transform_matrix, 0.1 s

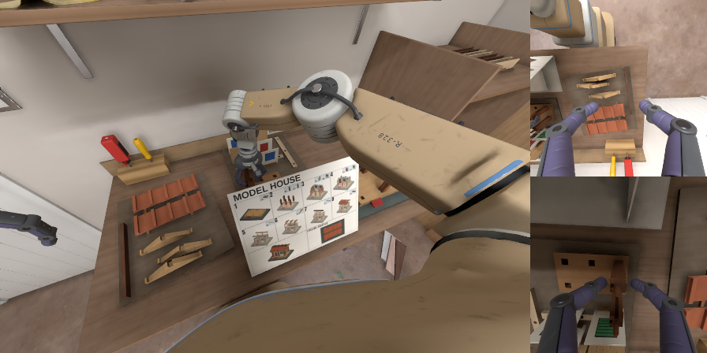R 490 -126 122, 0 0 -100, -2 100 0, 34, tips 0 -25 146, 0 25 146. L 308 296 366, 0 0 -100, -1 100 0, 60, tips 0 38 146, 0 -38 147. Base. Head -21 50. Camera 89 -26 643, 60 -23 -77, -36 -93 0
right matrix: -1.000 -0.017 0.000 0.490 -0.017 1.000 0.002 -0.126 0.000 0.002 -1.000 0.122; gripper: 0.034; thumb: 0.000 -0.025 0.146; index: 0.000 0.025 0.146
left matrix: -1.000 -0.007 0.002 0.308 -0.007 1.000 -0.004 0.296 -0.002 -0.004 -1.000 0.366; gripper: 0.060; thumb: 0.000 0.038 0.146; index: 0.000 -0.038 0.147
base: 0.000 0.000 0.000
head: -0.370 0.873

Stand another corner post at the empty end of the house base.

right matrix: -1.000 -0.017 0.000 0.490 -0.017 1.000 0.002 -0.128 0.000 0.002 -1.000 0.121; index: 0.000 0.026 0.146
left matrix: -1.000 -0.007 0.003 0.308 -0.007 1.000 -0.003 0.296 -0.003 -0.003 -1.000 0.366; thumb: 0.000 0.038 0.147
